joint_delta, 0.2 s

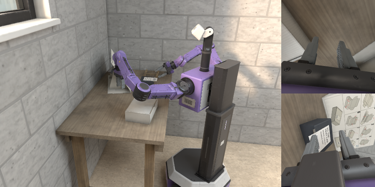R joints 125 40 74 134 -112 -50 0, 437 47 147, 61 62 -50, 36 35 87, 50. L joints 131 79 73 98 -20 -146 -17, 438 441 153, 0 0 -100, 99 -11 0, 44. Torso joints 568. Base. Camera -739 1386 801, 65 -63 -43, -69 -72 0

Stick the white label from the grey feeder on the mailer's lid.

R500499500500500499501500 L500503500501499500499500 B500500453
